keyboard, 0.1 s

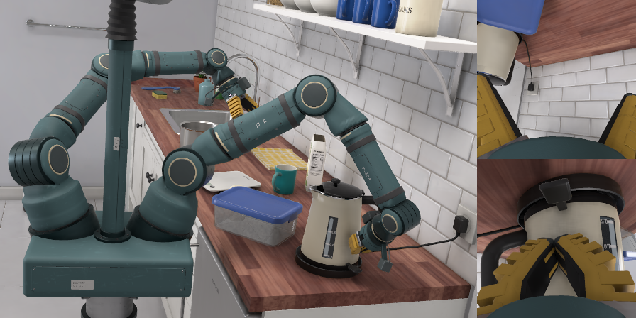R 372 617 1402, -24 71 66, -94 1 -35, 0. L 70 395 1815, 62 76 -22, 36 -3 93, 87. Camera 1624, 3 28 96, 99 -10 0

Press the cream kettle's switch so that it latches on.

R> a3 f4 s2 q1
